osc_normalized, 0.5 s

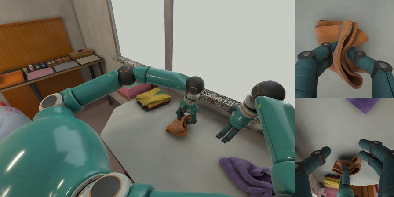R 581 -263 134, 7 33 -94, -99 -9 -10, 49, tips 0 -33 145, 12 32 146, -12 33 146. L 576 -72 68, 7 18 -98, 2 -98 -18, 6, tips 0 11 144, 12 -12 146, -12 -13 146. Base. Camera 105 -405 598, 50 66 -56, 77 -64 -8

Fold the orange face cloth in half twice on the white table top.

[0.000, 0.000, 0.000, 0.000, 0.000, 0.000, 0.22, 0.000, 0.000, 0.000, 0.000, 0.000, 0.000, 0.000, 0.000, 0.000, 0.003, 0.039, 0.087, -0.058, 0.027, -0.004, 0.99, 0.000, 0.000, 0.000, 0.000, 0.000, 0.000, 0.000, 0.000, 0.000, 0.000, 0.000, 0.000]
